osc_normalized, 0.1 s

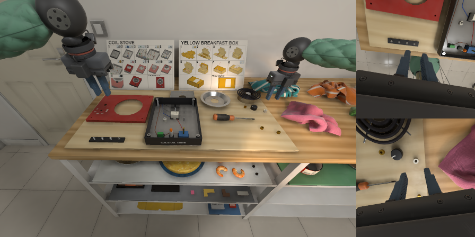R 731 -442 107, -1 1 -100, 9 -100 -1, 36. L 550 256 236, 12 -1 -99, -10 -100 0, 23. Base. Camera 146 0 476, 75 1 -66, 2 -100 0

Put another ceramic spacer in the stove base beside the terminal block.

[0.000, -0.001, -0.024, 0.000, 0.000, 0.000, 0.35, -0.039, 0.072, 0.047, -0.001, -0.015, 0.046, 0.58, 0.000, 0.000, 0.000]
